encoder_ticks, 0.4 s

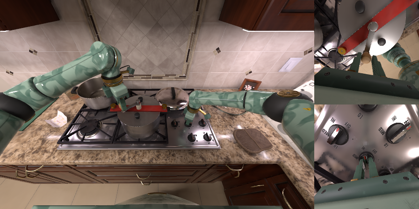R joints 83 28 -113 73 110 -72 7, 513 -201 35, 0 1 -100, -86 51 0, 13. L joints 79 35 -67 104 135 -137 -113, 441 159 262, 0 0 -100, -77 -64 0, 31. Torso joints 467. Base. Head 0 45. Camera 111 1 597, 71 0 -71, 0 -100 0
2996,2371,762,2880,3302,1227,2128,13,2952,2446,1284,3231,3581,492,762,31,467,0,0,2048,2049,2559

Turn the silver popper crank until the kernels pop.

2996,2372,763,2875,3304,1225,2125,0,3019,2429,1192,3271,3562,594,1072,31,467,0,0,2048,2049,2559
